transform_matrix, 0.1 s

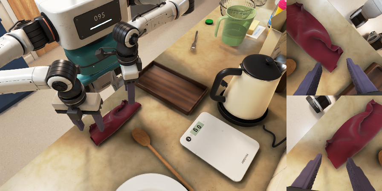R 421 -260 69, -2 5 -100, 72 69 2, 60. L 398 -73 69, -1 -6 -100, -88 48 -2, 60. Base. Camera 836 -350 672, -51 39 -77, 66 75 -5
right matrix: -0.692 0.721 -0.024 0.421 0.720 0.692 0.053 -0.260 0.055 0.019 -0.998 0.069; gripper: 0.060
left matrix: -0.478 -0.878 -0.011 0.398 -0.877 0.478 -0.056 -0.073 0.055 -0.017 -0.998 0.069; gripper: 0.060
base: 0.000 0.000 0.000

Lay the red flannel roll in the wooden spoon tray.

right matrix: -0.427 0.904 -0.015 0.431 0.902 0.427 0.066 -0.263 0.067 0.015 -0.998 0.071
left matrix: -0.174 -0.985 -0.006 0.406 -0.982 0.174 -0.072 -0.068 0.071 -0.007 -0.997 0.071
